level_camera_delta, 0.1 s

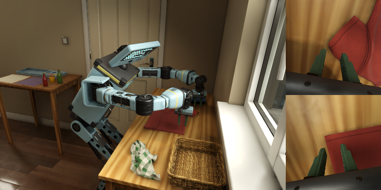R 277 661 1186, 0 100 0, -97 0 24, 31. L 456 664 1499, 0 100 0, -96 0 27, 32. Base. Camera 1508, 1 37 93, 100 -3 0

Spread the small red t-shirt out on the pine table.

R501515500500500500500 L502515499500500500500
